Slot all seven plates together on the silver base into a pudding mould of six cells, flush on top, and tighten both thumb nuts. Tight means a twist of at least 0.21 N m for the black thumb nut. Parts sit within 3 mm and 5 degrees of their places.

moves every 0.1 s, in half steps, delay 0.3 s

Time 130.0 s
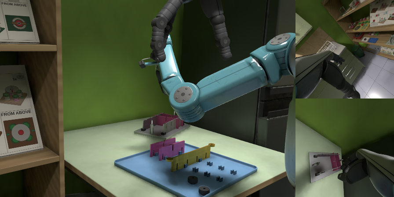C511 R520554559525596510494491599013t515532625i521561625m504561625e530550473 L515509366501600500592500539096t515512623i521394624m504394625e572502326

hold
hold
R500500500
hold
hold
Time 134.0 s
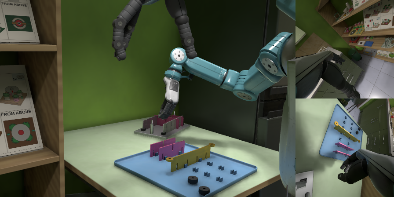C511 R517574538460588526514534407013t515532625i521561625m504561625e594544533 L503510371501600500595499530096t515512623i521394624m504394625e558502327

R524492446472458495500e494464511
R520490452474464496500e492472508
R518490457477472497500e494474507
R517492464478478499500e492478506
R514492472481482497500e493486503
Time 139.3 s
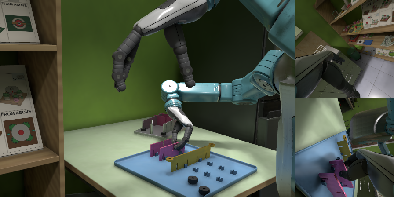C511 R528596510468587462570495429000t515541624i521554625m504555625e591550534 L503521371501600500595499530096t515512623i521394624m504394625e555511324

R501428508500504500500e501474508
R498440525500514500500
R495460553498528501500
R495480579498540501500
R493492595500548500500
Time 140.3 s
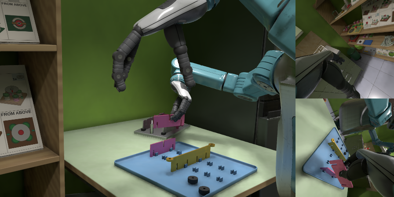C511 R526575532456586476539494408000t515541624i521555625m505555625e595545535 L503521371501600500595499530096t515512623i521394624m504394625e555511324

R489500605502556499500e486488504
R489500605502556499500e478488505
R488502603503554501500
R489510590503548501500
R491520569503538501500
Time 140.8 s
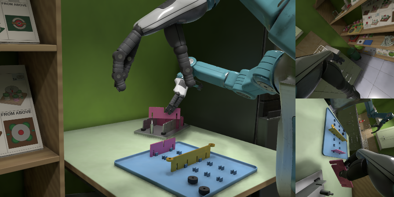C511 R524575561450587500489494401000t515541624i521555625m505555625e594543536 L503521371501600500595499530096t515512623i521394624m504394625e555511324

R494526546502524499500
R497524523502512499500
R499518507
hold
hold
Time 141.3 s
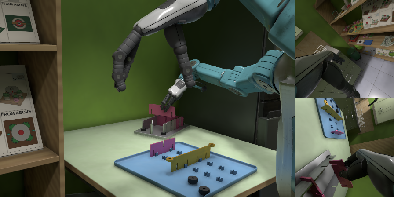C511 R522578583454587519453494412000t515541624i521555625m505555625e587540537 L503521371501600500595499530096t515512623i521394624m504394625e555511324

Rt502513496
hold
R498502501499500503500
R499506503498502505500
R499508503498502505500
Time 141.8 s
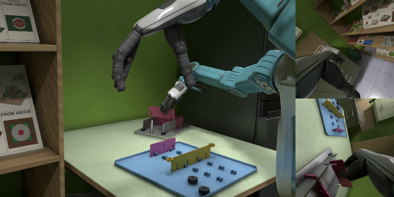C511 R522581584454586520451494413000t515541624i521555625m505555625e587541537 L503521371501600500595499530096t515512623i521394624m504394625e555511324

R499510503
R501510502
R500510500
R500510500
R500510500
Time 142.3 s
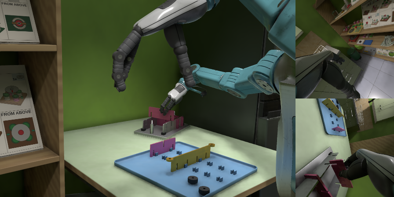C511 R522582584452585520451492413000t515541625i521555625m505555625e587542536 L503521371501600500595499530096t515512623i521394624m504394625e555511324

R500510500
R500512500
R500512500
R500510500
R502508499
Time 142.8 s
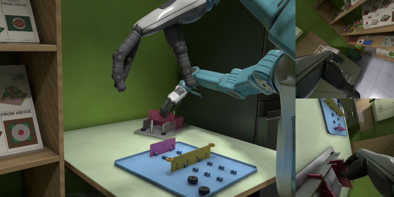C511 R522585584452585520451492413000t515541625i521555625m505555625e586543536 L503521371501600500595499530096t515512623i521394624m504394625e555511324

hold
hold
hold
R500502500
R500506500
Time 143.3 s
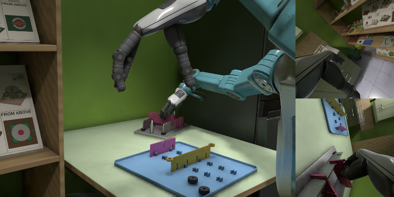C511 R522588584452585520451492413000t515541625i521555625m505555625e586544536 L503521371501600500595499530096t515512623i521394624m504394625e555511324

R500510500
R500512500
R500510500
R500510500
R500510500
R500512500
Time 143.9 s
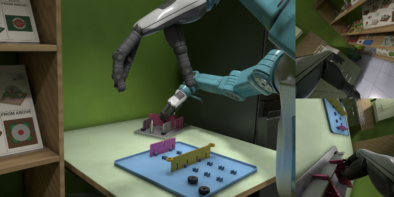C511 R522590584452585520451492413000t515541625i521555625m505555625e585545536 L503521371501600500595499530096t515512623i521394624m504394625e555511324

R500510500
R500510500499500498500
R499510498
R497510499
R500508500
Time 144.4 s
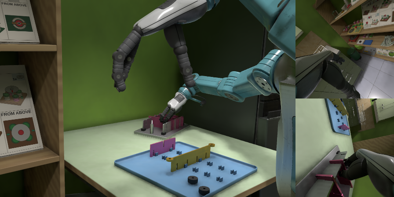C511 R522592584452585520451492413000t515541625i521555625m505556625e584545535 L503521371501600500595499530096t515512623i521394624m504394625e555511324

R500500500
hold
hold
hold
hold
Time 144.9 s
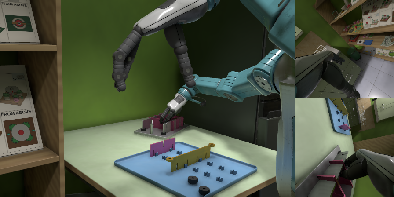C511 R522594584452586519451492413000t515541625i521555625m505555625e583546535 L503521371501600500595499530096t515512623i521394624m504394625e555511324

hold
Rt502511496i500493497
Rt501505498i500497499m500498499
Rt500499500i500501500m500501500
Rt500499500
Rt500499500i500502500m500502500
Rt500498500i500502500m500503500
Rt500495500i500505500m500505500
Rt500491500i500507500m500507500
Rt500493500m500504500
Ri500503500
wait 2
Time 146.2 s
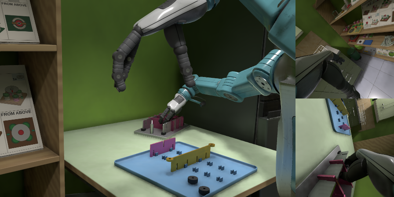C511 R522594584452586519451492413009t515536625i521559625m505560625e583546535 L503521371501600500595499530096t515512623i521394624m504394625e555511324

hold
R500488500
R500472500
R500450491500496500500
R500436480500488500500
R501446456502472499500
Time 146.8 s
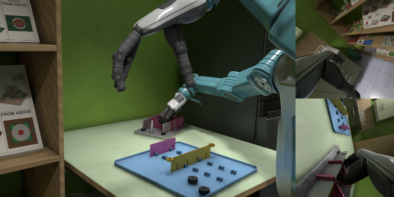C511 R522593584452586519451492413018t515530625i521563625m505563625e583545535 L503521371501600500595499530096t515512623i521394624m504394625e555511324

R500468430502458499500
R502488410500446500500
R502496399500438500500e508508499
R500500395500436500500e504506498
R499502393499436498500e501494502
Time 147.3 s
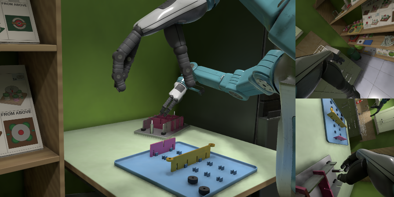C511 R521580572450586509472494404018t515530625i521563625m505563625e589544536 L503521371501600500595499530096t515512623i521394624m504394625e555511324

R497502394499436498500e495490502
R497502394500434500500e486488504
R497502394500434500500
R498504396500438500500
R497512412498448501500
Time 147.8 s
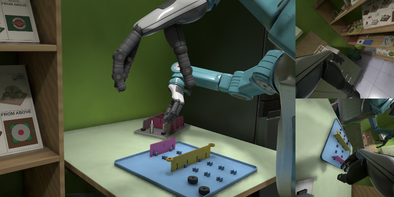C511 R521580543453586481530495405018t515530625i521563625m505563625e590544536 L503521371501600500595499530096t515512623i521394624m504394625e555511324

R497522434497460499500
R498526461499476498500
R500524485500490500500
R498516496
hold
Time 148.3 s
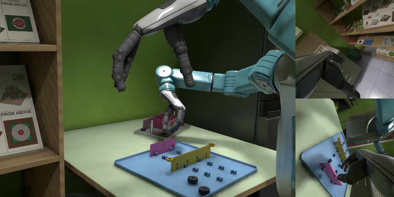C511 R521583520467587462569495428018t515530625i521563625m505563625e584543536 L503521371501600500595499530096t515512623i521394624m504394625e555511324

hold
hold
R500508500e503494501
R500520500
R500532500
R500538500
